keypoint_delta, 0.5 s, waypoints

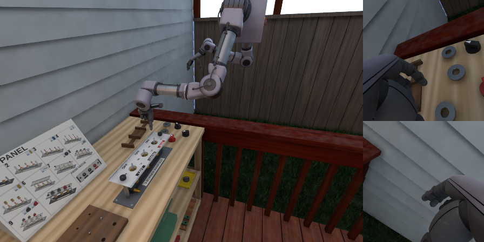R 94 400 1588, 0 100 0, -93 0 36, 96, tips 15 -12 123, 26 105 124, 5 106 125, -16 106 122, -40 102 103. L -198 534 930, 1 100 0, 17 0 -99, 51, tips 15 -1 125, 25 -92 126, 5 -44 74, -11 -40 66, -27 -37 59. Base. Camera 686, -2 49 87, 100 4 0

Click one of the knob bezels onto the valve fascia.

R501499502499500496500501497t500500500 L475582532521500503475500497t500501500i500499500m500500500r500500500l500500500 B500501500
